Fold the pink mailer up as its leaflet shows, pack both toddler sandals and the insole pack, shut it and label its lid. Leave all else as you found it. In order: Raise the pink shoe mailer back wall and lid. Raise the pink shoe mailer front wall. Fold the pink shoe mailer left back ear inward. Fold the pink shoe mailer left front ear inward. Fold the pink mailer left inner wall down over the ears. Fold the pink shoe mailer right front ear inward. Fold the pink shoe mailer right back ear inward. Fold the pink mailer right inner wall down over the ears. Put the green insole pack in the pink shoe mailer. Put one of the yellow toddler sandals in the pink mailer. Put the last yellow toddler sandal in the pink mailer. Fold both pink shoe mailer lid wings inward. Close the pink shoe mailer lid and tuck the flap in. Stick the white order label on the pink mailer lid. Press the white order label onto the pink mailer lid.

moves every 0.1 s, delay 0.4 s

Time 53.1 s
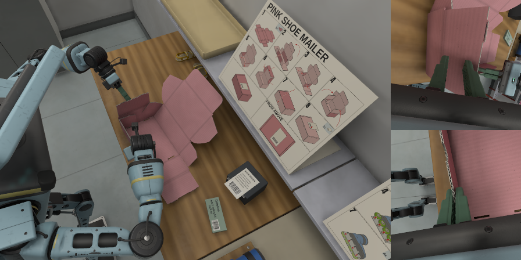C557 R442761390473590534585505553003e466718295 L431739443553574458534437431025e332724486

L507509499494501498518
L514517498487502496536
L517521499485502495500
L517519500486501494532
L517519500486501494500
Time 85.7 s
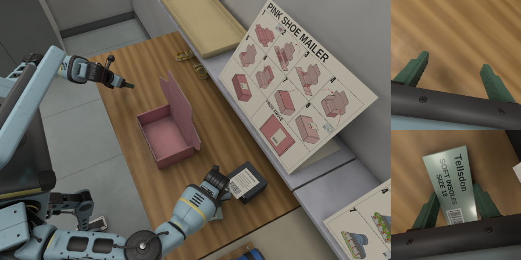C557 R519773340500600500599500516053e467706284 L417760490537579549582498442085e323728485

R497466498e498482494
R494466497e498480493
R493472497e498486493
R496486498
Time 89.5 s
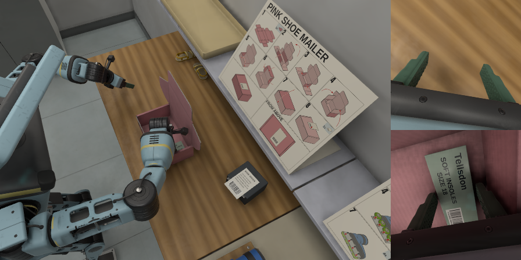C557 R475775398510599505543500410063e463705321 L417760490537579549582498442085e323728485

R497458498e500476498
R497461495e500478493
R501474475501500498500e506484473
R505491453501500496500e510491451
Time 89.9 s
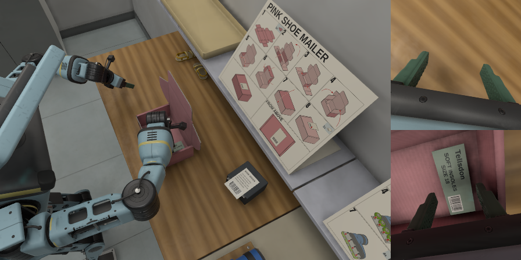C557 R473763398510599505543500410063e463699319 L417760490537579549582498442085e323728485

R507498443502500495500e509497440
R508497443503500495500e504495440
R507501443502500495500
R507498444502500495500
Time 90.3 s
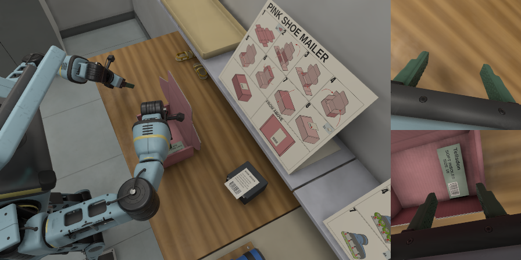C557 R473747393511599506543500410063e464690313 L417760490537579549582498442085e323728485

R506499443502501495500
R507497443502501495500
R507497443502500495500e480503440
R507498445502500495500e475504443
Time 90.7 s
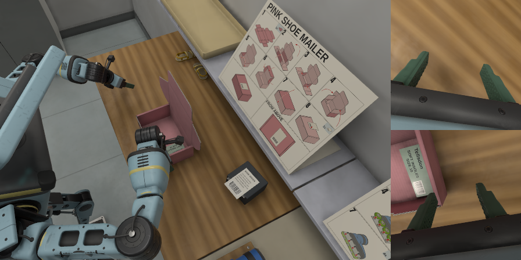C557 R476746368519598510544500410063e467688286 L417760490537579549582498442085e323728485

R505499455501500496500e477506455
R504499468501500497500e482505469
R502499484
hold
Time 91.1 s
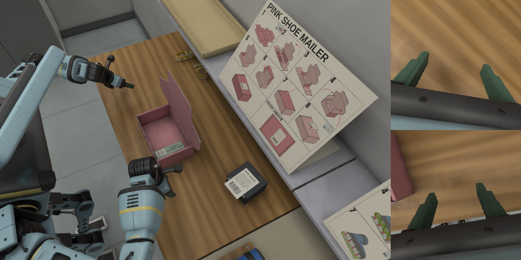C557 R479745343527595513543500410063e460690259 L417760490537579549582498442085e323728485

hold
hold
hold
B500502499
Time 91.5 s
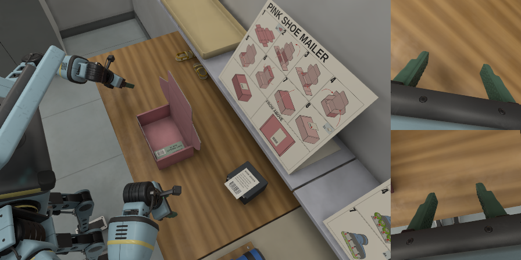C557 R480745328531594515543500410063e452692244 L417760490537579549582498442085e323728485

B501505497
B502508494
B503512492
B503515490
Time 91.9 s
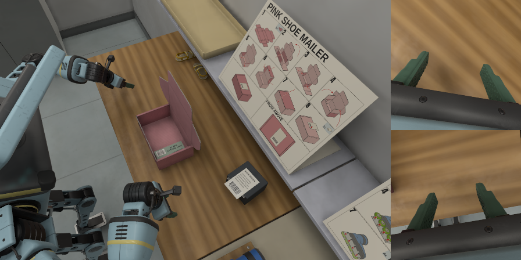C557 R480745328531594515543500410063e452692244 L417760490537579549582498442085e323728485

B503518488
B504521486
B505524484
B506526483
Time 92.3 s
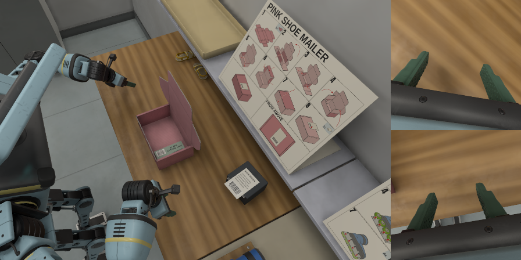C557 R479745330531594514541500409063e449692246 L419760492538579549580498441085e325728488

B506529481
B507531479
B507533478
B507534477
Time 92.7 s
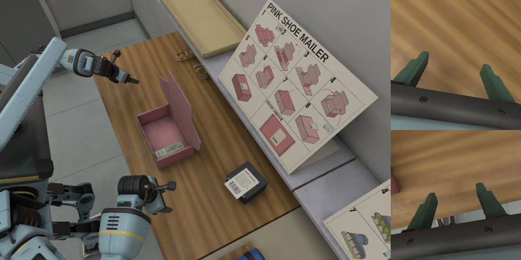C557 R476745333532594513537500407063e443692250 L423760498540579547578498437085e329728498

B508536476
B508537475
B508537475
B509538475
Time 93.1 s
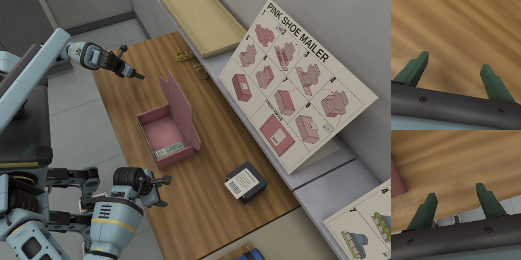C557 R471745339533594511530500405063e431692260 L431760508544579544573498431085e337728516

B509538475
B508538474
B508538474
B508537475
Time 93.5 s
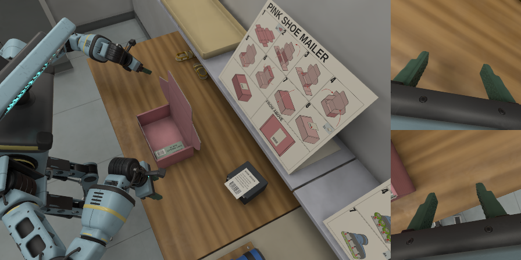C557 R467745345533594508524500403063e424692267 L438760516546579541568498427085e345728528

B508536476
B508534477
B507533478
B507531479
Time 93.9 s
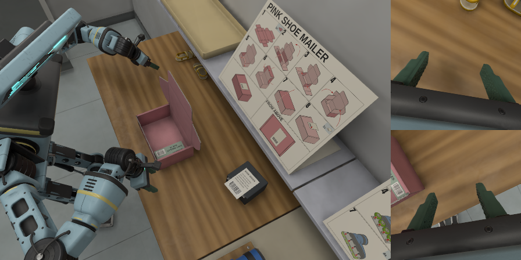C557 R464745352534594506516500401063e414692278 L448760525549579537562498422085e356728544

B506529481
B506527483
B505524484
B504521485
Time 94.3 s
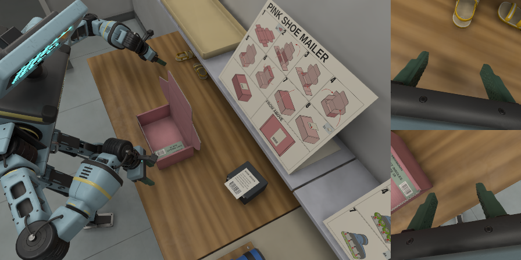C557 R461745358534594503509500400063e406692288 L458760532552579533556498417085e367728558

B504518488
B503516490
B502512492
B502509494
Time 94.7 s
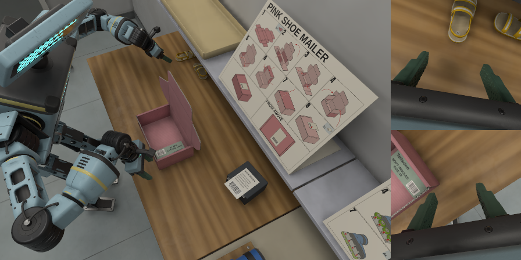C557 R459745364534594501504500400063e400692296 L465760537554579530552498415085e376728568

B501505496
hold
hold
hold
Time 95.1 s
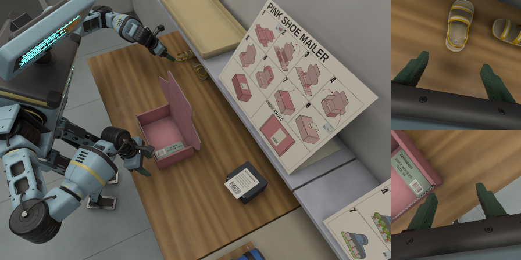C557 R458745367534594500501500400063e397692302 L469760540554579529549498413085e382728574

hold
hold
L510502508500499500494
L520504515
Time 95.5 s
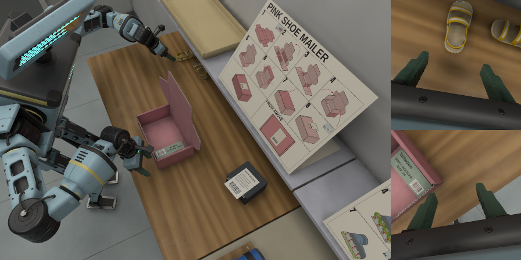C557 R458745366534594500500500400063e396692302 L470760540555579529549498413085e383728575

L524507517499500502494
L524510515499500503500
L524511513499499503494
L523513511498500504500
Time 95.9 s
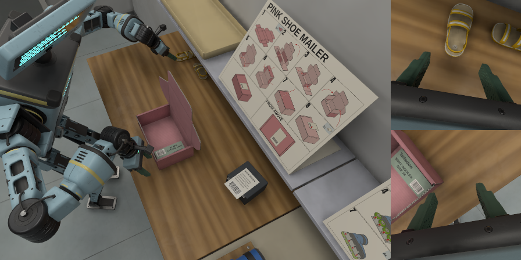C557 R458745366534594500500500400063e396692302 L473761542554579529550498413079e383728575

L519518510495500509497
L514521508493500514500
L508517504493500514500
L502510501494500512500
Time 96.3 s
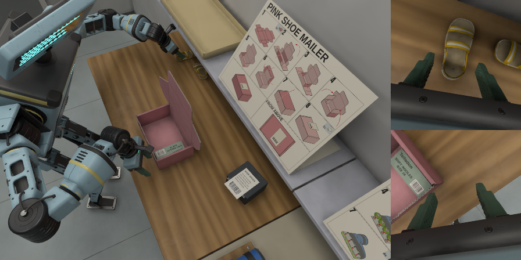C557 R458745366534594500500500400063e396692302 L483765548550582528550498414068e388731572

L499506500496500509500
L499504500497500506494
L500502500
L500500500500500501494
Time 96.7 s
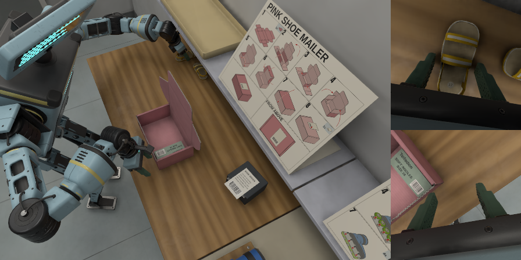C557 R458745367534594500500500400063e396692302 L489773551534592519550499414065e397733566

L500500500500500500500
L500500500500500500494
hold
L498498499501500499494
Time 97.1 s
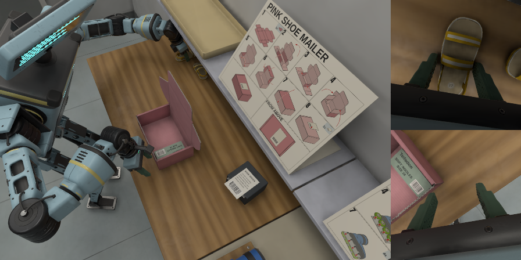C557 R458745367534594500500500400063e396692302 L488775551527595515550500413053e400733564

L489491495503500494500
L479482490505500489494
L474475488506500487500e473489521
L475471487506500488494
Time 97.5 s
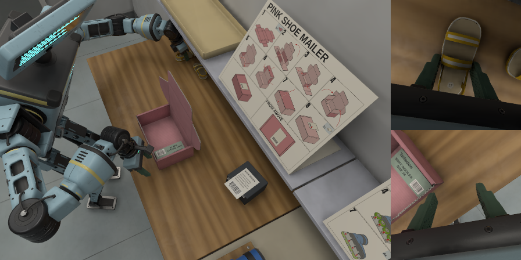C557 R458745367534594500500500400063e396692302 L488774551527595516550500413047e400733564

L482465490504500491500
L489460494502500494500
L491458496501500497494
L491461496501500500494
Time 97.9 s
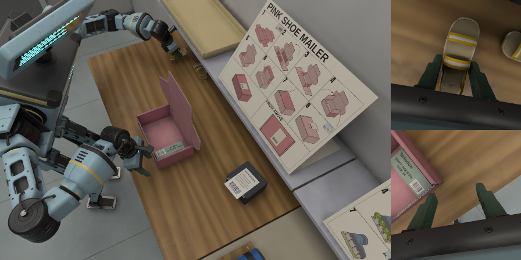C557 R458745367534594500500500400063e396692302 L479766547541588523550499413043e391731570

L495475498500500501504
L499492499500500500504
hold
L500501500500500500504
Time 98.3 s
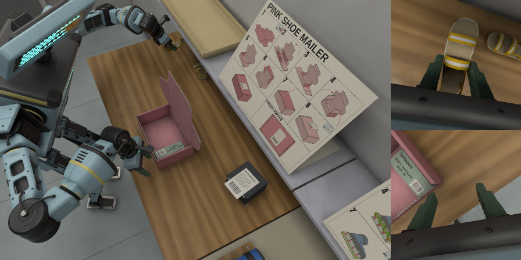C557 R458745366534594500500500400063e396692302 L474749544548584526550498413040e388725574

L498501495
L490503473497501503500
L482505449495502506504e521511485
L477506438495502507500e527505483
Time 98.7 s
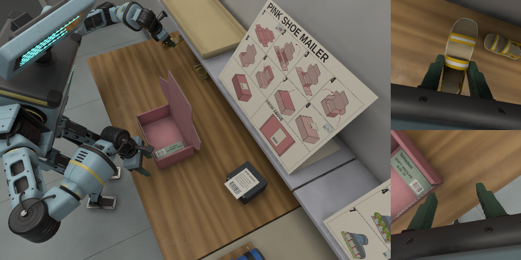C557 R458745367534594500500500400063e396692302 L473745543548584526550498413038e389724574

L474507437495502508500e529494485
L474507439494502509500e530487485
L474506439494502508500e532483481
L474505439495502508500e535480476
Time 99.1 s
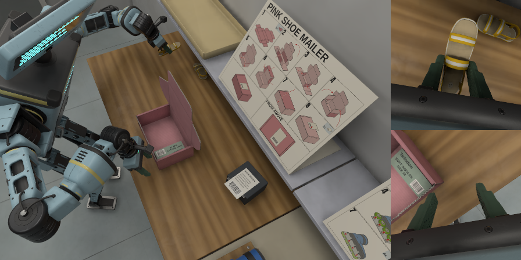C557 R458745367534594500500500400063e396692302 L466747525543588520548497412037e397726569

L474505439496502508500e537478471
L474503439497501507500e539472464
L475501438498501507500e539467458
L480499438499501506500e537463451
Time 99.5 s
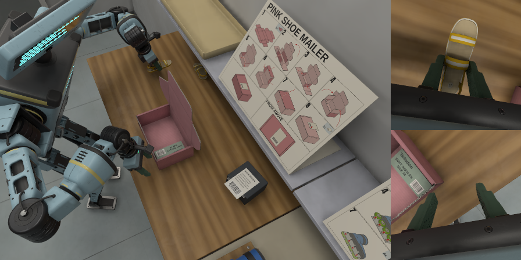C557 R458745367534594500500500400063e396692302 L454749498532594512546496411037e411720560

L488497437500500504500e534460443
L499495437501500501500e528471438
L510493438501500499500e521486436
L521493440501500497500e514491438
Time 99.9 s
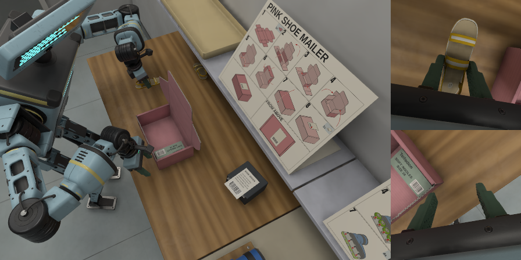C557 R458744367534594500500500400063e396692302 L445750474524597509545498411037e424710548

L527493445502500496500
L526493456502501496500
L521495470501501497500
L512497485500500498500
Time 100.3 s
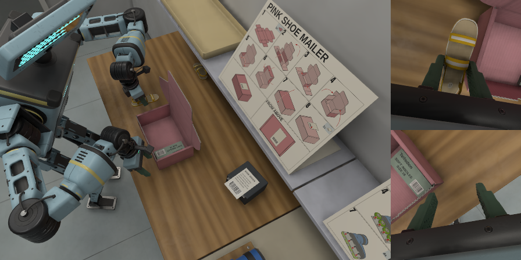C557 R458745366534594500500500400063e396692302 L446748447522597512545500411037e436698521

hold
hold
hold
L505511502498500503500
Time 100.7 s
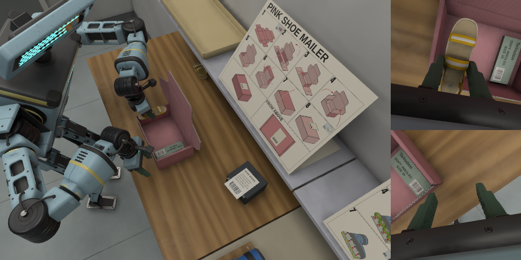C557 R458745366534594500500500400063e396692302 L456745429527595514545501411037e439695498

L510523504497500506500
L511528505496500507500
L508528503496500507500
L504529501496500507500
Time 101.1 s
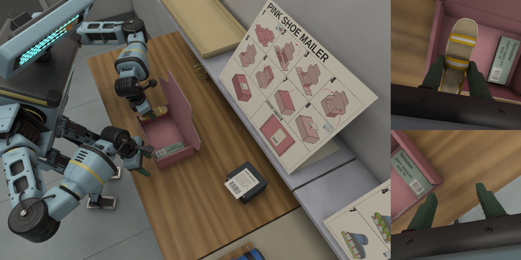C557 R458745367534594500500500400063e396692302 L456746429527595514545500411037e439695499

L501529500497500507500e499517504
L499529500497500505500e499515503
L499529500498500503500e498516503
L500523500e498514501
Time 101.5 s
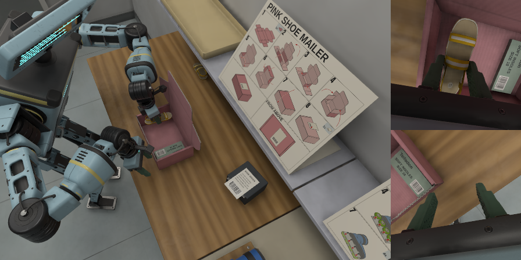C557 R458745367534594500500500400063e396692302 L460758431516598508545500411037e439703502

L500516500500500500520e499508499
L500509500
hold
hold
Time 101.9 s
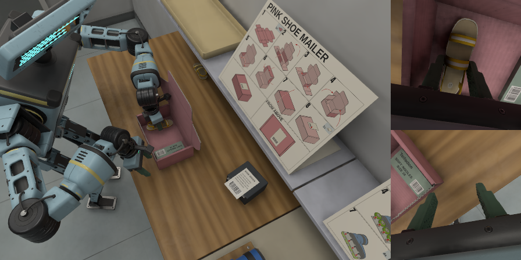C557 R458745367534594500500500400063e396692302 L460772431509599505545500411037e438712503

hold
hold
L498482499
L497464499
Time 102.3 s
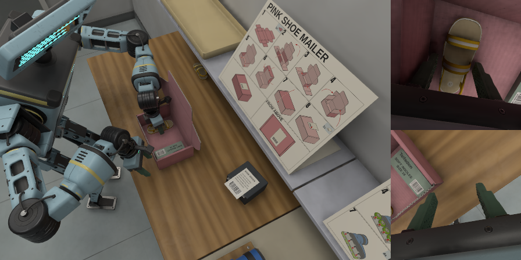C557 R458745367534594500500500400063e396692302 L460774431510599505545500411057e438713503

L497456498
L496457498e502476499
L496458498e501475499
L497462503500502500504
L495477524501512494500
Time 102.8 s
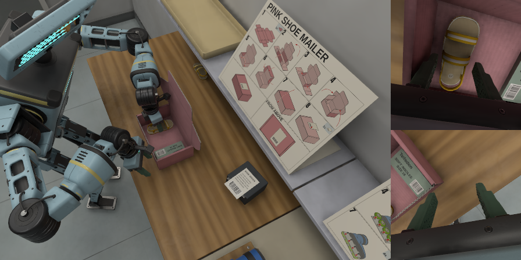C557 R458745366534594500500500400063e396692302 L460766431510599505545500411057e438710503

L493494547502523488505
L495500560502529484500
L498501564502531483504e477495578
L504503563504532484500
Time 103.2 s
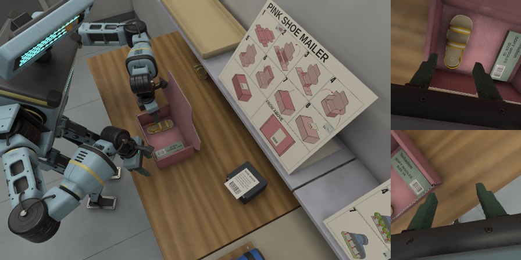C557 R458745366534594500500500400063e396692302 L458748430510599504544499410061e439700504

L511506561506532485504
L521510559507530487500
L529513557507527488505
L534514554507525488500e456506543
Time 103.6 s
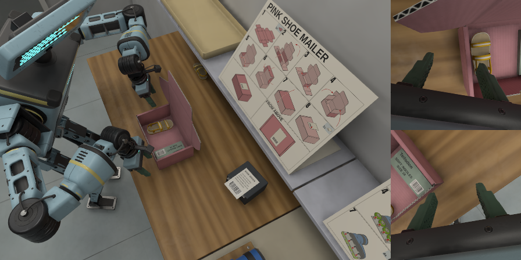C557 R458745367534594500500500400063e396692302 L456746455533594498504497400070e433698532

L537514552508524488504e460503534
L539514551508523488500
L540515549508522489500
L540516548508522488500
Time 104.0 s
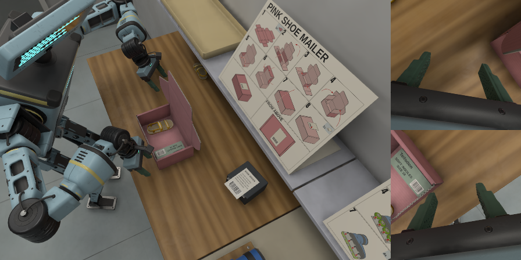C557 R458745367534594500500500400063e396692302 L465750480550586487460510409079e414701561

L538515547508522487500e488501507
L531512541507518488500e493498504
L524508532506513489503
L514505519504508493500
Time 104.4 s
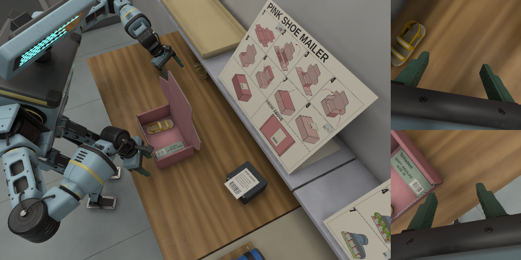C557 R458745367534594500500500400063e396692302 L484757506559577477433531433083e397704573

L505502507
hold
L500500499
hold
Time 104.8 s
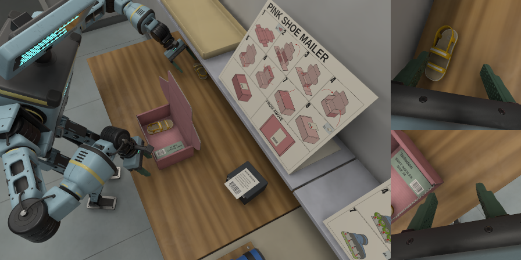C557 R458745367534594500500500400063e396692302 L495762521564570469426548453086e395704574

hold
hold
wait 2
L500500499
hold
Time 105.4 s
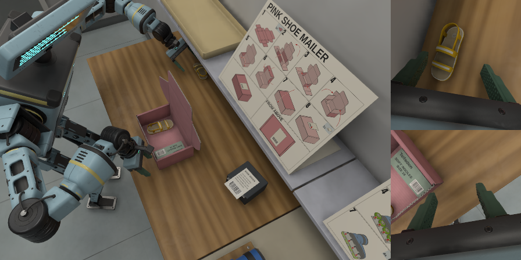C557 R458745366534594500500500400063e396692302 L497762523565569469426550456086e395704574

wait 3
L500500499e497510501
Le496515501
Le496515501
L500500500e497513500
Le496515500
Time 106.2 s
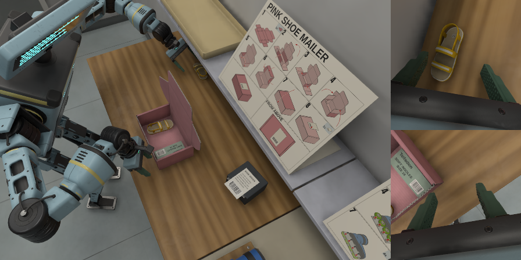C557 R458745367534594500500500400063e396692302 L497762522565569469426550456086e395704574

Le498513499
Le497514499
Le497514499
Le497515498
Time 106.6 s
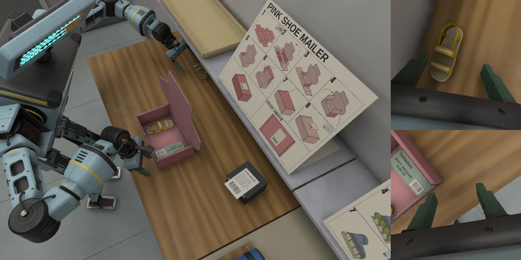C557 R458745366534594500500500400063e396692302 L496763522565569469426550456086e394710575

Le497515498
Le498515497
Le498516496
Le498518495
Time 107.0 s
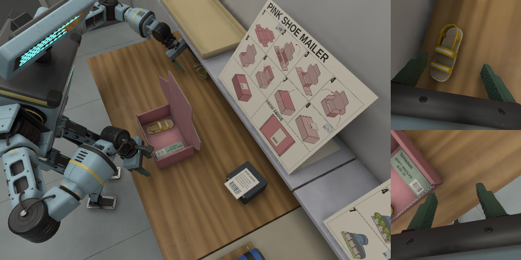C557 R458745366534594500500500400063e396692302 L497762522565569469426550456086e392716574

Le498518495
Le498515495
hold
hold
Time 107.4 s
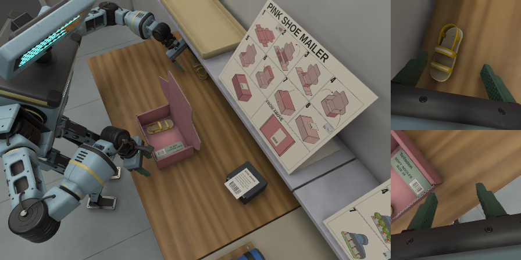C557 R458745366534594500500500400063e396692302 L497762522565569469426550456086e391723573

hold
hold
L511504501497500506496
L522507502494500511500
